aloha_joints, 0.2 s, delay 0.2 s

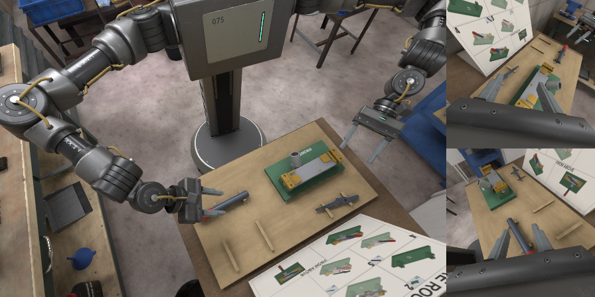R joints 102 53 -119 102 -21 25 -107, 566 -215 120, 17 76 -63, 97 -23 0, 46. L joints 94 61 -99 117 -29 -2 -90, 569 206 172, 48 -67 -57, -82 -57 -1, 70. Torso joints 702. Camera 719 -231 752, -45 12 -89, 32 95 -4
[1.648, 1.058, -1.734, 2.049, -0.503, -0.034, -1.569, 0.64, 1.781, 0.930, -2.084, 1.777, -0.375, 0.433, -1.871, 0.42, 0.702]

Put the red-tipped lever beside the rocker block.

[1.655, 1.058, -1.731, 2.051, -0.509, -0.032, -1.562, 0.64, 1.762, 0.816, -2.212, 1.382, -0.502, 0.952, -2.333, 0.42, 0.698]
